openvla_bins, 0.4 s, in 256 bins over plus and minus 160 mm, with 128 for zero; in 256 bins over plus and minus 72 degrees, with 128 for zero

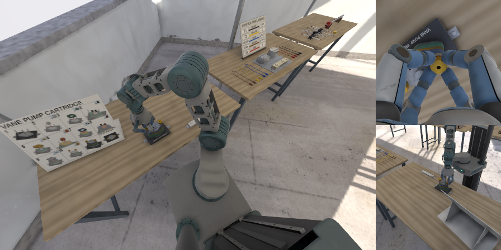R -236 18 724, 0 56 83, -73 -56 38, 21, tips 0 -20 156, 20 0 157, 0 20 157, -19 0 157. Base. Camera 720, 0 -56 -83

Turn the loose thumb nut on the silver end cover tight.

127 127 129 128 174 196 9 128 128 128 128 128 128 128 128 128 128 128 128 128 128 128
